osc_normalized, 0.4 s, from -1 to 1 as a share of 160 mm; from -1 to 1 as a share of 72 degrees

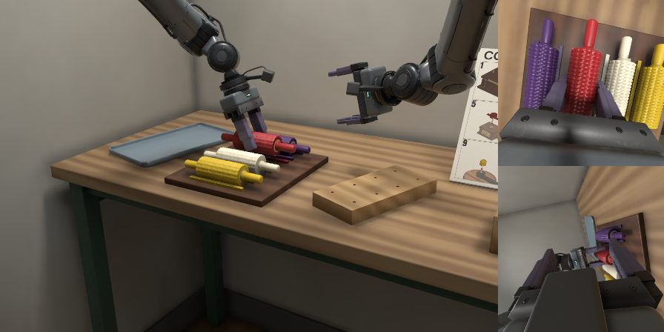R 271 31 175, 36 89 -28, -9 -27 -96, 94. L 199 207 66, 0 -40 -91, -100 1 0, 46. Base. Camera -809 -456 459, 77 53 -35, 55 -83 -3

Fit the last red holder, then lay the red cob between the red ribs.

[0.000, 0.000, 0.000, 0.000, 0.000, 0.000, -1.00, 0.003, 0.001, -0.135, 0.000, 0.000, 0.000, -0.31, 0.000, 0.000, 0.000]
